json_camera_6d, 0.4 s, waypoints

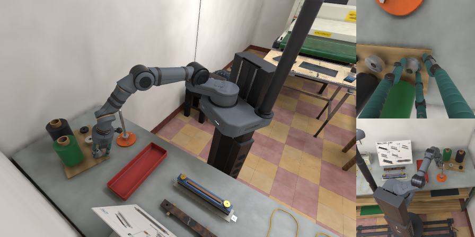R -427 188 993, -35 67 65, 92 37 12, 51. Base. Camera 847, 3 -75 -66
{"arm": {"position": [-0.427, 0.188, 0.993], "rotation": [0.156, -0.647, 0.747, 0.923, 0.365, 0.124], "gripper": 0.051}, "base": [0.000, 0.000, 0.000]}

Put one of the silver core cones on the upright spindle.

{"arm": {"position": [-0.427, 0.188, 0.994], "rotation": [0.156, -0.646, 0.747, 0.923, 0.365, 0.124], "gripper": 0.011}, "base": [0.000, 0.000, 0.000]}
